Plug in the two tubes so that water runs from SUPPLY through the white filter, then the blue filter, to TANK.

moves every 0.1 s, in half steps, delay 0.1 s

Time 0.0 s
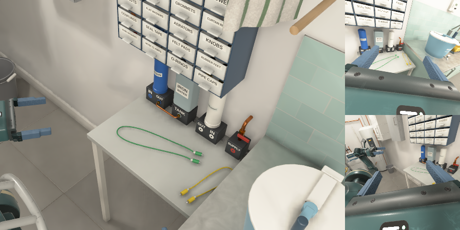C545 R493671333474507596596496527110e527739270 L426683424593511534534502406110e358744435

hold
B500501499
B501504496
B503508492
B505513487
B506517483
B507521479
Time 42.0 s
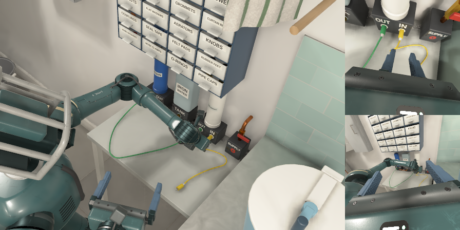C545 R490671367524507597597496476110e490739295 L548764471542579544573500432034e473722502

L491498477500536502500
L493500484500538502500
L495500486498540500500
L495500484498540500500
L493500484500538500500
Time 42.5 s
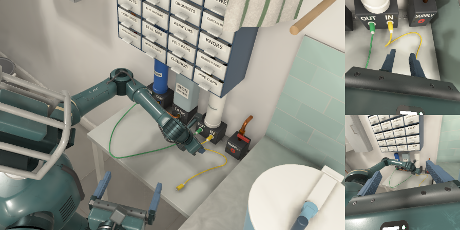C545 R490671367524507597597496476110e489739295 L545763465553580528547500412034e467720507

L493498484500538500500
L495498484500540500500
L495498486500540500500
L493500484500538500500
L493500484500538500500
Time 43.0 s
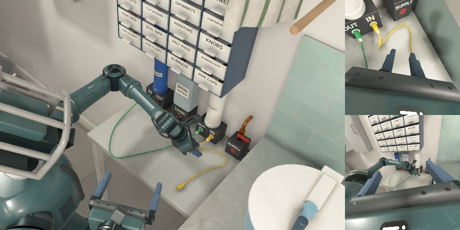C545 R490671367524507597597496476110e489739295 L543763461560579508512500401034e460721513

L493500484500538500500e477494515
L493500484500540502500e479494513
L493500484500540502500e483494511
L493502484498538500500
L493500486498538500500
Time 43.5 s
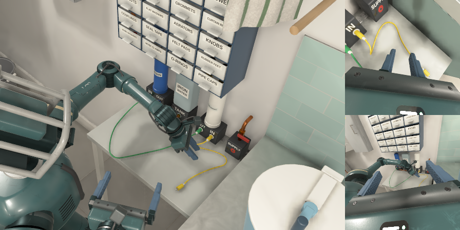C545 R490671367524507597597496476110e489739295 L541763456559580486476501403034e455720516

L491498483500540500500
L491502483500540500500
L493502484500538500500
L493502486500538500500
L491500483500540500500
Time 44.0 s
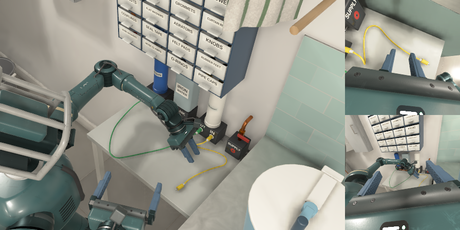C545 R490671367524507597597496476110e490739295 L539763452550580466444500417034e452721517

L491502483500540500500
L491502483500540500500
L491502483500540500500
L491502483500540500500
L491502483500538500500
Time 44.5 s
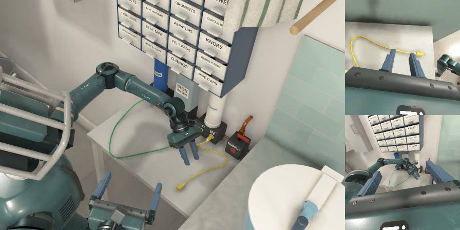C545 R490671367524507597597496476110e490739295 L537764448535580450418500443034e454722516

L491504485500538500500
L491502485500540500500
L491504485502540500500
L491504485500538500500
L491504485500538500500e527502480
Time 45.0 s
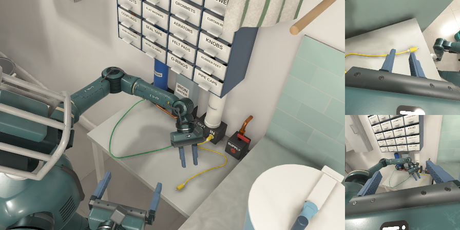C545 R490671367524507597597496476110e490739295 L534764444515580442403500476034e460725512

L491504485500538500500e529498478
L491504485500540500500
L493506488500540500500
L493504486500538500500
L491506485500538500500
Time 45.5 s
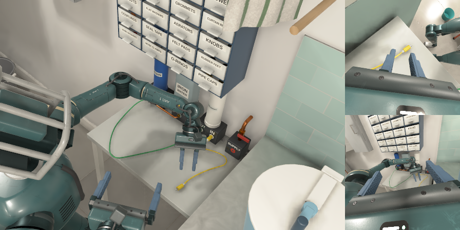C545 R490671367524507597597496476110e489739295 L532765440493580440401500512034e468725506

L491506487500538500500
L491506487500538500500
L491506487500538500500
L493508488502540500500
L493510488502540500500
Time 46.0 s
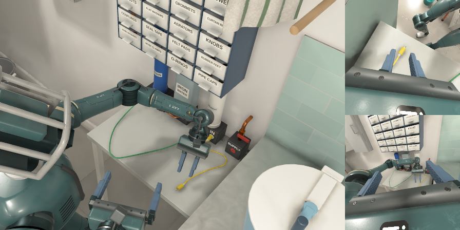C545 R490671367524507597597496476110e489739295 L530767437473580446411501546034e476726498

L491510487500538500500
L491514487500534500500
L491518485500530500500
L495518488500520500500
L496514494
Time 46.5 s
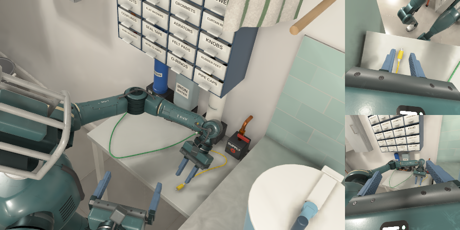C545 R490671367524507597597496476110e489739295 L527770433457580459431500572034e483727488

L498508498
hold
L500500500500500500500
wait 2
L502508502
L502518502
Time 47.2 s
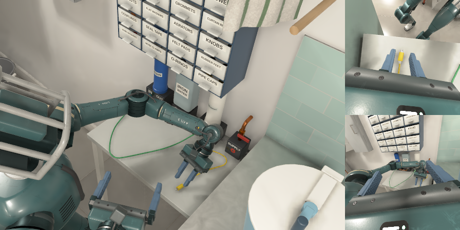C545 R490671367524507597597496476110e489739295 L527772432455580460434500575034e483728486

L502530502
L500534502
L500532500
L500524500
L500516500500502500500
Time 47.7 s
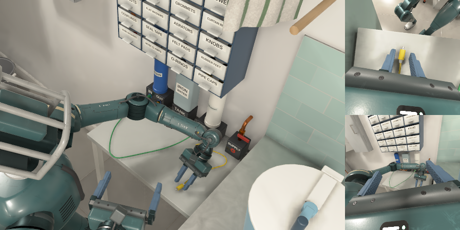C545 R490671367524507597597496476110e489739295 L527780433455580460434500575034e483731486

L500510500
L500506500
hold
hold
L500500500500500500466
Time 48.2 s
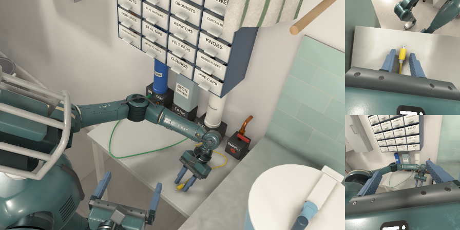C545 R490671367524507597597496476110e489739295 L527782433455580460435500576034e483732485

hold
hold
hold
hold
hold
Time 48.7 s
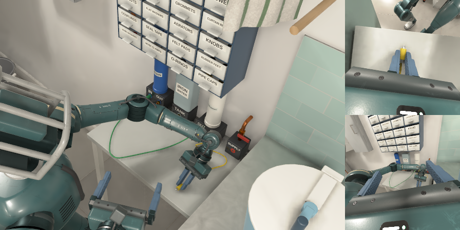C545 R490671367524507597597496476110e489739295 L527782433455580460435500576013e483732485

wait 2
L500492500500498500500
L502484500500496500500
L504476500502484500500
L506472500502472502500
L508472502500464502500e484484533
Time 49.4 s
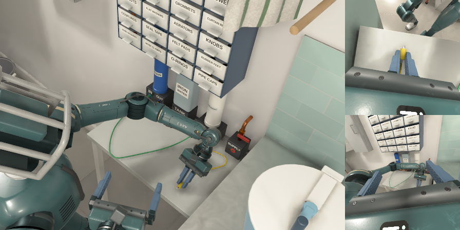C545 R490671367524507597597496476110e489739295 L528778433458580458429499570013e483731487

L510478503500462502500
L510482505502460502500
L512484505502460502500
L514486507500460502500
L514488507500460502500
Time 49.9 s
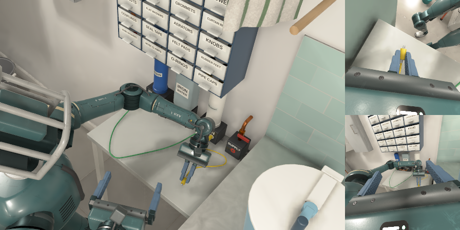C545 R490671367524507597597496476110e489739295 L530773434474580446409497540013e477728495

L514488507502460502500
L516490507502460502500
L517490509500460502500
L517492509500462500500
L517492509500462500500
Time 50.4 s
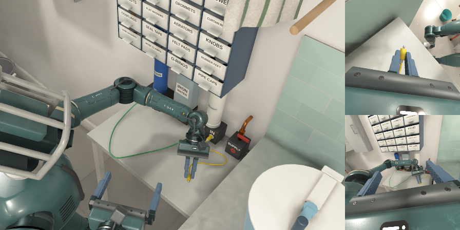C545 R490671367524507597597496476110e489739295 L534770436494580440400495504013e471727502

L517494509500460502500
L517494509500460502500
L517496511500460502500
L517496511500460502500
L517496511500460502500
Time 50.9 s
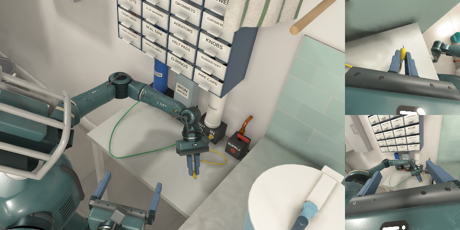C545 R490671367524507597597496476110e489739295 L539769438514580441405493468013e466726507

L517496509500460502500
L517496509500460502500
L517498511500460500500
L519498511500460500500e492484507
L519498511498460502500e494484506
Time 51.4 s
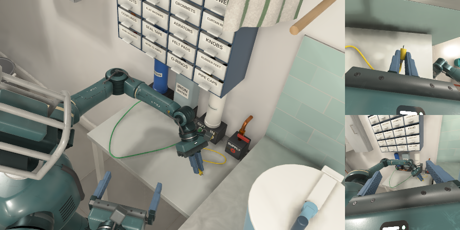C545 R490671367524507597597496476110e489739295 L544768441534580450424492436013e463724510

L517498511498460502500
L517498513498460502500
L517500511498460500500
L517500511498460500500
L517500511500460500500
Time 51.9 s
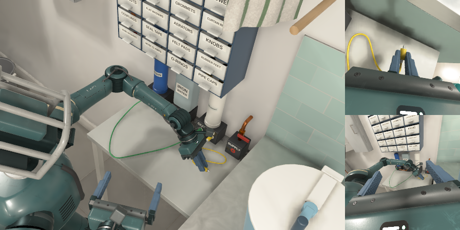C545 R490671367524507597597496476110e489739295 L549768444549579464452490413013e463721511

L517500513500460502500
L517500511498460502500
L515502511498460500500
L515502511498460500500
L515504513498460500500e519494485
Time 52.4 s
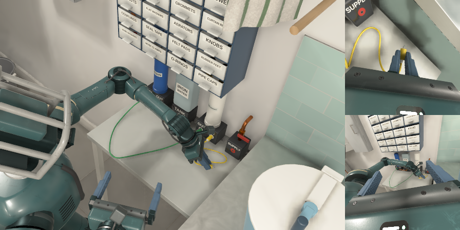C545 R490671367524507597597496476110e489739295 L553768447558579483486489402013e466720508

L515502513498460500500
L515502513498460500500
L515502511498460500500
L515506511498458498500
L515506511498460498500
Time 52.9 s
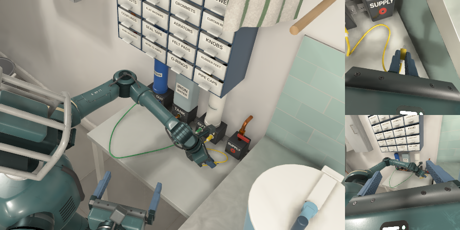C545 R490671367524507597597496476110e490739295 L557769450561579503523487404013e471720503

L513506511498460498500
L513504511498460500500
L513504513498460500500
L513506513500460498500
L515508515500460498500
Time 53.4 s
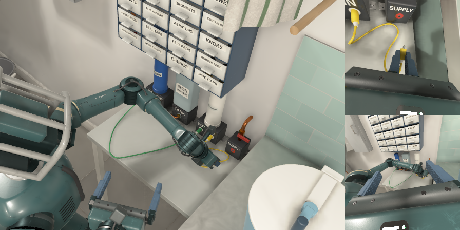C545 R490671367524507597597496476110e490739295 L561770453556579524556484419013e478721496

L519512517500462498500
L528516526500474498500
L538520534500484500500
L540516539
L536510534
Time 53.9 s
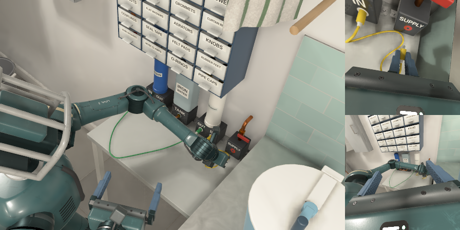C545 R490671367524507597597496476110e490739295 L569774460549579537575484436013e483724487

L524506526
L513504515
L506502506
hold
hold
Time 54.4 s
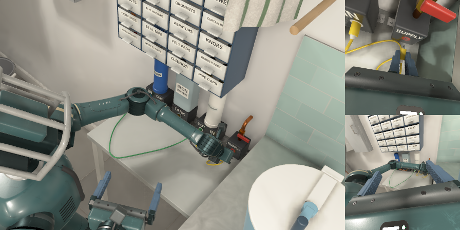C545 R490671367524507597597496476110e490739295 L574775465549579537575484436013e484725486

hold
L506498506498500500500
L511498513496502502500
L511498515
L509498513
L509498511
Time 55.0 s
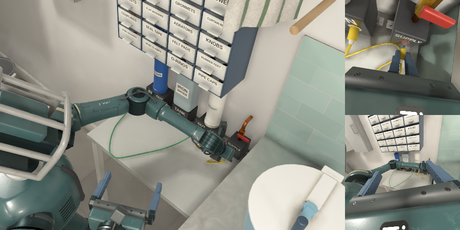C545 R490671367524507597597496476110e490739295 L575775467549580535574483435013e484725486

L509500509
L507500510
L509500517502498498500
L513500525504496496500
L516500533
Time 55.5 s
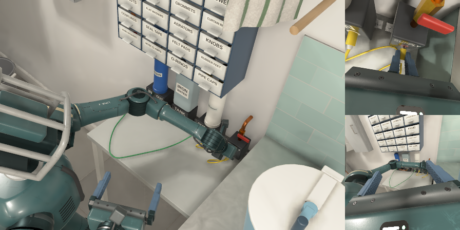C545 R490671366524507597597496476110e490739295 L577775468549580535574483435013e484725485

L514498535506496494500
L516498539
L516498541508494495500
L513498543508492495500
hold
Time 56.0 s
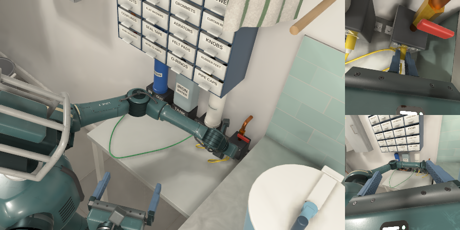C545 R490670366524507597597496476110e490739295 L578775470549580535574483435013e485725485

L514498541
L508498529504496496500
L503498516502498498500
L500498504502500500500
L496498496500500500500
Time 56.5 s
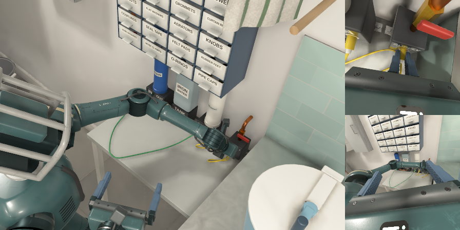C545 R490671367524507597597496476110e490739295 L578775470549580535574483435013e485725485

L496498496
L496498496
hold
hold
L498498498500500500521
L500498500
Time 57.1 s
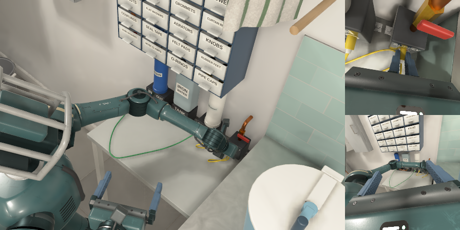C545 R490671367524507597597496476110e490739295 L578775470549579535574483435014e485725485

L498494500
L494490498
L485478491500500498500
L475464484502498498500
L457446475506498502500
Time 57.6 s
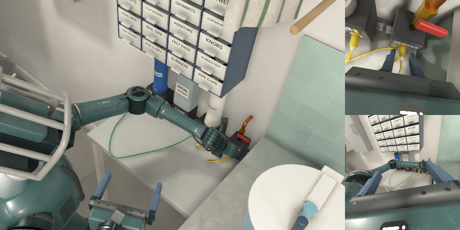C545 R490671367524507597597496476110e490739295 L576772468550579535574482435034e484724486

L442434464510500505500
L430430460513500509500
L426432459513498511500
L428436458513498511500
L432444462513500509500
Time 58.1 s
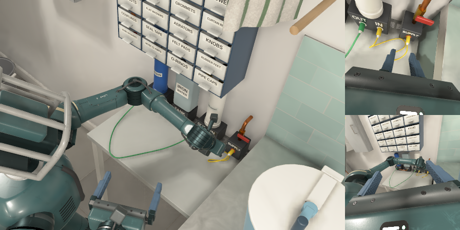C545 R490671367524507597597496476110e490739295 L559754459545578544575493435034e482716489

L450458471510500507500
L467474482e500478496
L485488491
L494496498
hold
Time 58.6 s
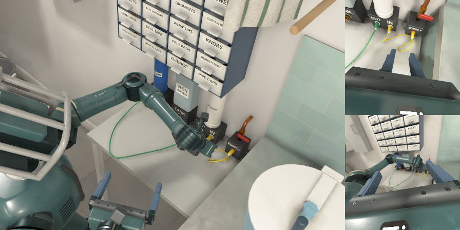C545 R490671367524507597597496476110e490739295 L549746454543576548575499434034e482710488

hold
hold
hold
hold
hold
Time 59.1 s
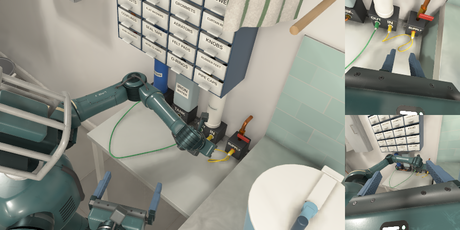C545 R490671367524507597597496476110e490739295 L549746454543577548575499434034e482710488

hold
hold
hold
hold
hold
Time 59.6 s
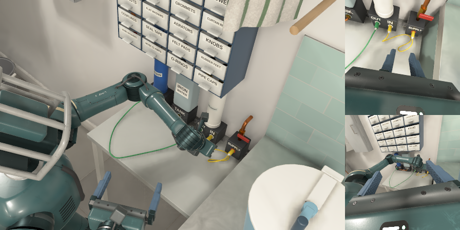C545 R490671367524507597597496476110e490739295 L549746454543577548575499434034e482710488

done
